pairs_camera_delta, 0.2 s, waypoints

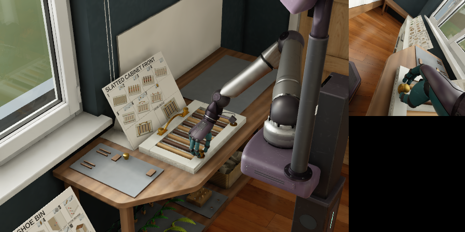R 110 148 2182, 1 83 56, -78 36 -51, 27, tips 15 24 124, 24 66 126, 6 67 125, -10 40 66, -22 39 59. Base. Camera 1382, -1 -83 -55

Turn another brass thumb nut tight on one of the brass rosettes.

position x=+0 y=-2 z=+3 rotation rx=-0.8 ry=-20.3 rz=-13.1 grip=-3 thumb thumb_x=+0 thumb_y=-1 thumb_z=+0 index index_x=+0 index_y=-5 index_z=+0 middle middle_x=+0 middle_y=-4 middle_z=+0 ring ring_x=+0 ring_y=+0 ring_z=+0 little little_x=+0 little_y=+0 little_z=+0 | base forward=+0 left=+0 turn_left=+0.0
